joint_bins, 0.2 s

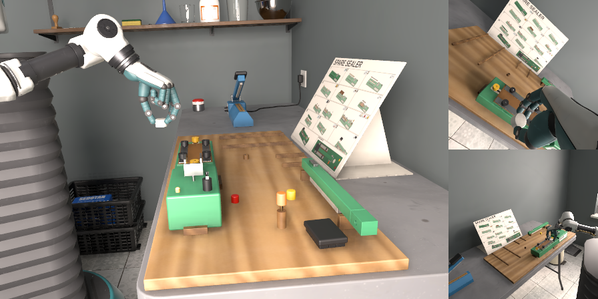R joints -15 31 127 7 -77 39, 368 -353 158, 1 0 -100, 93 -36 1, 20, tips 15 30 124, 24 65 125, 6 64 125, -10 43 56, -22 42 51. Torso joints 397. Base. Camera 121 -1201 315, 42 87 -27, 89 -45 -5

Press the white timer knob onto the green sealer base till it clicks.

117 139 135 123 124 155 13 128 128 128 128 128 128 128 128 128 128 128 128 128 128 128 128 128 128 128
